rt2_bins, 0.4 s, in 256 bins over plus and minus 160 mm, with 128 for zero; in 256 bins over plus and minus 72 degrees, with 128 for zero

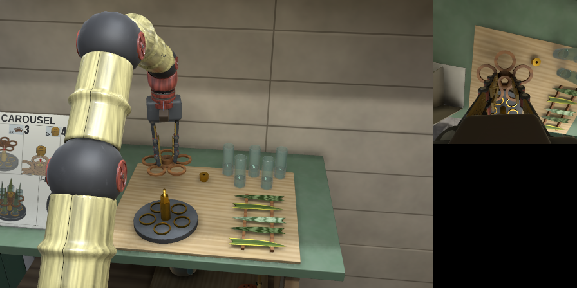R 682 -273 982, 0 0 -100, -15 -99 0, 31. Camera -454 -66 1665, 83 -26 -49, -29 -96 1

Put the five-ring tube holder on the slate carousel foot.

0 64 143 156 128 128 151 253
